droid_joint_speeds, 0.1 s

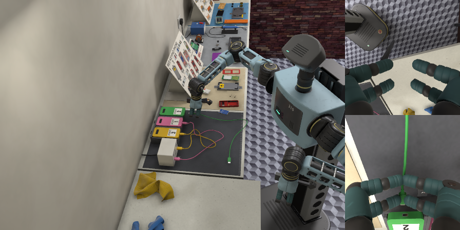R joints 97 91 -113 110 -100 71 144, 393 -446 30, 7 -5 -100, 54 84 0, 0, tips 19 -4 107, 19 6 108, -19 10 107, -19 -10 107. L joints 122 93 -104 137 -78 103 91, 313 317 201, 0 0 -100, 70 71 0, 26, tips 19 21 109, 19 -21 109, -19 -21 109, -19 21 109. Torso joints 679. Base. Camera 844 914 1321, -17 -73 -66, -94 31 -11

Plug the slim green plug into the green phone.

[-0.01, -0.05, 0.02, -0.09, 0.04, 0.00, -0.04, 1.00, 0.000, 0.000, 0.000, 0.000, 0.000, 0.000, 0.000, 0.000, 0.000, 0.000, 0.000, 0.000, 0.00, 0.00, 0.00, 0.00, 0.00, 0.00, 0.00, 0.77, 0.000, 0.000, 0.000, 0.000, 0.000, 0.000, 0.000, 0.000, 0.000, 0.000, 0.000, 0.000, 0.000, 0.000, 0.000, 0.00]
